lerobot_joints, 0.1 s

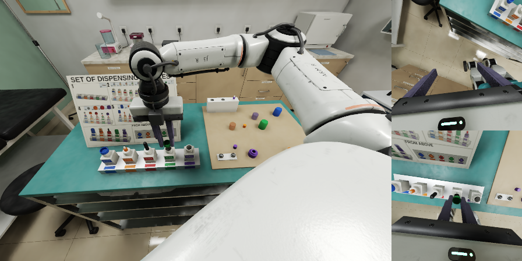R joints 102 37 -95 108 -80 89 -77, 423 -133 130, 0 0 -100, -54 -84 0, 25. L joints 122 71 -90 121 115 -110 55, 330 310 250, 0 0 -100, 0 -100 0, 128. Torso joints 371. Base. Head -36 46. Camera 135 -47 481, 56 -41 -72, -59 -81 0
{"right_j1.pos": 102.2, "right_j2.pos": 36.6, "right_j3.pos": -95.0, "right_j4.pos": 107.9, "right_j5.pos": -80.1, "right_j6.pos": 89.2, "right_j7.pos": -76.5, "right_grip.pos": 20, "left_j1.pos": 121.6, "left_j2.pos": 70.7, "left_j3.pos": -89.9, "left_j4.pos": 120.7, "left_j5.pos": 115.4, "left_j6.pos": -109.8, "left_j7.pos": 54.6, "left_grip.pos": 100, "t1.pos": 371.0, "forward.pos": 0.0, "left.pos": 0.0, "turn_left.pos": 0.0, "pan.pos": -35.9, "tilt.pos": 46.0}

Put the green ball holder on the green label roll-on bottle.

{"right_j1.pos": 101.0, "right_j2.pos": 36.7, "right_j3.pos": -95.7, "right_j4.pos": 108.2, "right_j5.pos": -81.5, "right_j6.pos": 88.1, "right_j7.pos": -76.4, "right_grip.pos": 15, "left_j1.pos": 121.6, "left_j2.pos": 70.8, "left_j3.pos": -89.8, "left_j4.pos": 120.7, "left_j5.pos": 115.4, "left_j6.pos": -109.8, "left_j7.pos": 54.6, "left_grip.pos": 100, "t1.pos": 371.0, "forward.pos": -0.2, "left.pos": 0.0, "turn_left.pos": 0.0, "pan.pos": -35.9, "tilt.pos": 46.0}
